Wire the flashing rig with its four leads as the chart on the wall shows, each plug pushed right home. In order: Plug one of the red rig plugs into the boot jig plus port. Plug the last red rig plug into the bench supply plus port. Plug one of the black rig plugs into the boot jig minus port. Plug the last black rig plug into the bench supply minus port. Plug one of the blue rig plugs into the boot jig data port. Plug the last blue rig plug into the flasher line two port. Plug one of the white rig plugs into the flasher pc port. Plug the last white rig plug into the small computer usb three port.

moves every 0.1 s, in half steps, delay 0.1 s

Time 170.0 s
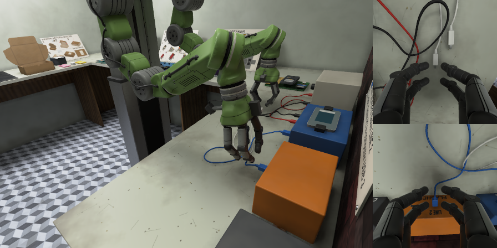C529 R535582352523596485562497578024t518480646i518521647m482520647r482480647e468551410 L579592450500600500416500553022t518519646i518481646m482481646r482519647e520546498

L498528501t500496500i500505500m500505500r500495500
L498516501t500496500r500495500
Lt500496500i500505500m500505500r500495500
L497502503t500496500i500505500m500505500r500495500
Lt500496500i500505500m500505500r500495500
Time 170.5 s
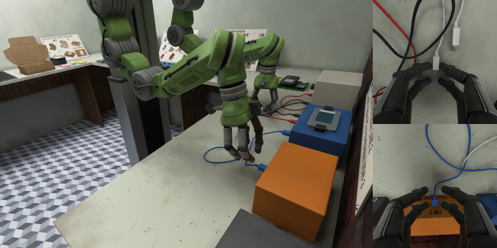C529 R535582352523596485562497578024t518480646i518521647m482520647r482480647e468551410 L579598450500600500416500553013t518515646i518485646m482486646r482514647e520549498

Lt500498500i500502500m500505500r500495500
Lt500501500i500500499m500505500r500495500
Lm500505500r500495500
Lt500499500i500501500m500503500r500498500
Lt500487495i500518493m500515492r500485492
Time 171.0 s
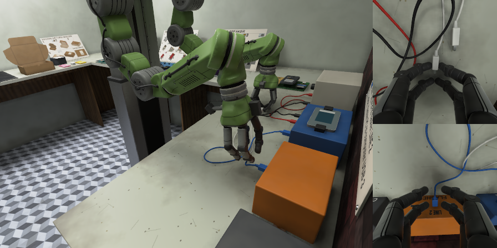C529 R535582352523596485562497578024t518480646i518521647m482520647r482480647e468551410 L579598450500600500416500554011t518513647i518487646m482492647r482507647e520549498

Lt500476488i500532482m500529481r500471481
Lt500470481i500541471m500538470r500462470
Lt500471482i500540472m500537472r500463472
L494498505i500540472
L489494509
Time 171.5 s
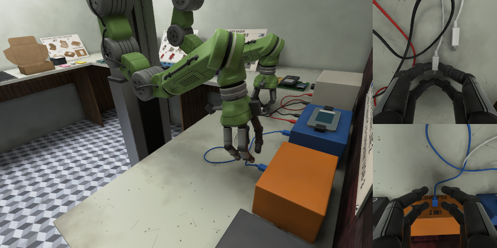C529 R535582352523596485562497578024t518480646i518521647m482520647r482480647e468551410 L579598450500600500416500554005t518510646i518489646m482495645r482505645e520549498

L483484514
L477476519
L475466520
L478460518
L484456513
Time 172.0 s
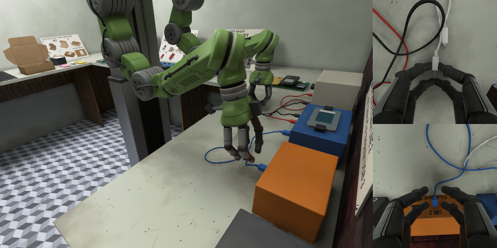C529 R535582352523596485562497579024t518480646i518521647m482520647r482480647e468551410 L575594453500600500416500553005t518510646i518489646m482495645r482505645e515547502

L489458509
L494466505
L495478504
hold
L498496501
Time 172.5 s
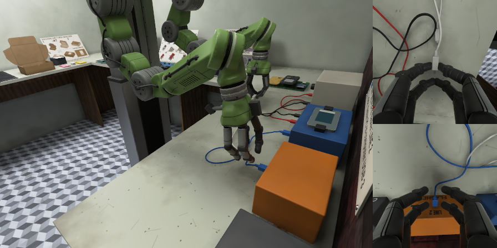C529 R535582352523596485562497578024t518480646i518521647m482520647r482480647e468551410 L572584456500600500416500554005t518510645i518489646m482495645r482505645e514542503

hold
hold
hold
L494496489496508495500
L487496474490518488500
L477496452481534477500
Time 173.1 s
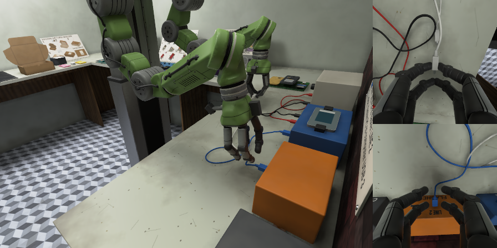C529 R535582352523596485562497578024t518480646i518521647m482520647r482480647e468551410 L572583455501600499417502555005t518510645i518489646m482495645r482505645e514542503

Re502498499 L467494434473548470500e468556521
L464492424465556469500
L463492419459558472500
L466490417454560475500
R498498504i500498499 L466494417452560479500
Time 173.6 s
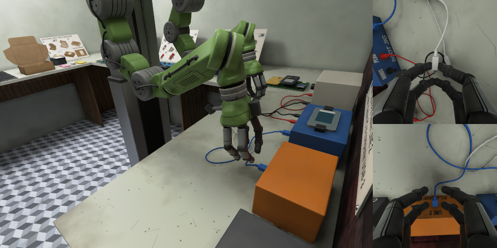C529 R535582352523596485562497578024t518480646i518521647m482520647r482480647e468551410 L565582436519593469451536579005t518510645i518489646m482495645r482505645e506555509

R497492515500500497500t500503499i500493498m500494498r500506498 L469494417449560485500
R494484533502500496500t500501500i500499500m500499500r500501500 L470494416448560490500
R490472560503498495500t500503500i500496499m500495499r500505499 L470494416448560496500
R486460581504498492500t500499501i500502501m500502501r500498501 L470496416447560502500
R483454596505498491500 L472494415446562510500
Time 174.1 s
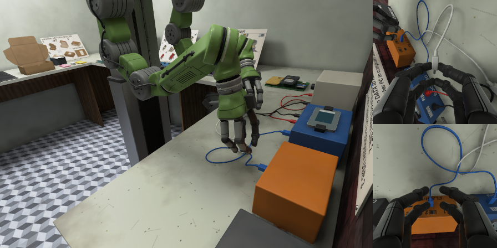C529 R534579359525596486561495579019t518482646i518517646m482517646r482482646e465551414 L556580412500568426500574568005t518510645i518489646m482495645r482505645e504562510

R482452602507498489500 L473494413447560514500
R484454601508498491500 L475494415451558519500
R487460595508498491500i500501500 L477496421458554521500
R494482575507498492500 L485494440468540518500
R500504551 L490494462480526514500
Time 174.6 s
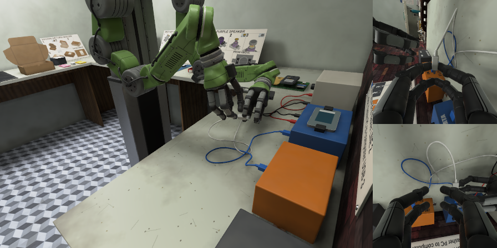C529 R530567384535593491559486579021t518481647i518518647m482519647r482481647e455552425 L547578389450528418514596525005t518510645i518489646m482495645r482505645e522562494

R506516529503498497500 L493494482491514508500
R506520511 L496496495t501473484i500541471
R503514503
hold
hold
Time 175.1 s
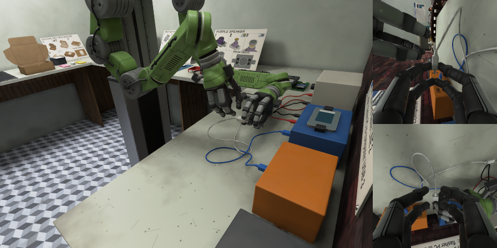C529 R531570391537593493558483579022t518481647i518519647m482519647r482481647e453555428 L545577384439517423510598514005t518510646i518489646m482495645r482505645e529560486

hold
hold
hold
L501498502
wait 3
R506506501503502503500
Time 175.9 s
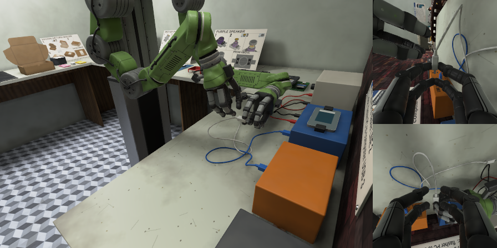C529 R531570391537593493558483579022t518481647i518519647m482519647r482481647e453555428 L546577384439517423510598514005t519510646i518489646m482495645r482505645e529560486

R511514501503504507500
R514524499503504507500
R514528499502504506500
R510524500
R506514501t500503500i500497500m500497500r500503500
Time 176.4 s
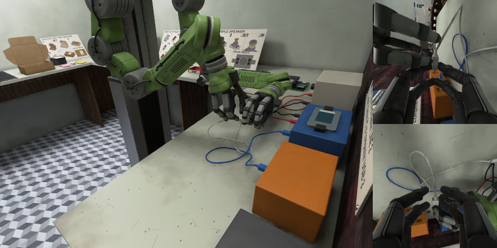C529 R534575391532595494561484577022t518481647i518519647m482519647r482481647e456555426 L546577384439517423510598514005t519510646i518489646m482495645r482505645e529560486

R501506502t500505500i500495500m500495500r500505500
Rt500505500i500495500r500505500
Rt500505500i500495500m500495500r500505500
R498500501t500505500i500495500m500495500r500505500
Rt500505500i500495500m500500499r500501500
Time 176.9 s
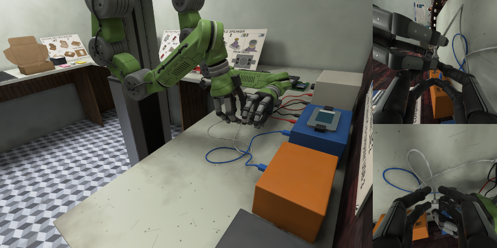C529 R535577391532595494562484577011t518487647i518514647m482515647r482485647e456556426 L546577384439517423510598514005t519510646i518489646m482495645r482505645e529560486

Rt500505500i500495500m500500499r500500499
Rt500505500i500495500
Rt500506500i500494500
Rt500506499i500493499
Rt500503499i500492499
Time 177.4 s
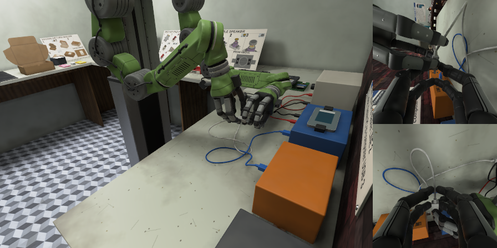C529 R535577391532595494562484577001t518492648i518510648m482515647r482485647e456556426 L546577384439517423510598514005t519510646i518489646m482495645r482505645e529560486

Rt500514492i500480490m500483493r500517493
Rt500526485i500466478m500468483r500532483
Rt500535477i500456465m500458472r500542472
Ri500457467 Lt500479489i501533480m500529481r500471481
Rt500533478m500460473r500540473 Lt500493497i500512495m500511495r500489495
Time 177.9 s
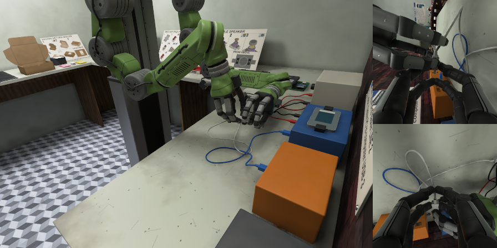C529 R535577391532595494562484577000t518493648i518507647m482513646r482488646e456556426 L546577384439517423510598514005t519510646i518489646m482495645r482505645e529560486

Lt500501500i500500501m500499500r500501500
Lt500501500i500499500
Lt500501500i500499500m500499500r500501500
Lt500502499i500498499m500499499r500501499
Lt500506500i500495499m500493500r500507500
Lt500507501i500493500m500490501r500510501
